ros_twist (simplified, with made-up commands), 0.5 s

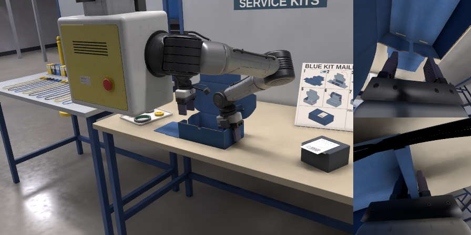R 481 -119 828, 0 -24 -97, 0 -97 24, 24. L 483 128 911, -1 0 -100, -99 -14 1, 61. Base. Camera -694 -838 1416, 71 62 -33, 64 -77 -7

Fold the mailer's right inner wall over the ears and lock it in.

right_twist: {linear: {x: 0.002, y: -0.001, z: 0.006}, angular: {x: 0.00, y: 0.00, z: 0.00}}
right_gripper: {position: 0.024}
left_twist: {linear: {x: 0.003, y: 0.125, z: -0.002}, angular: {x: 0.01, y: -0.03, z: 1.27}}
left_gripper: {position: 0.027}
cmd_vel: {linear: {x: 0.000, y: 0.000}, angular: {z: 0.000}}
